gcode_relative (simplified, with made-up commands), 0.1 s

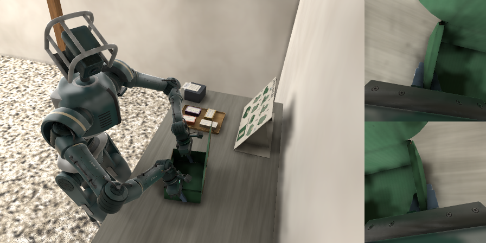R 487 -101 23, 43 6 -90, 12 -99 -1, 9. L 460 143 26, 32 5 -95, 11 -99 -1, 9. Base. Camera 678 -942 1136, -19 76 -62, 97 26 2

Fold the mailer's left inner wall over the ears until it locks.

T1 G91 G1 X0.0 Y0.0 Z0.0 A0.0 B0.0 C0.0 S0.0
T2 G91 G1 X-0.2 Y0.8 Z-3.3 A0.5 B-3.9 C0.0 S8.3
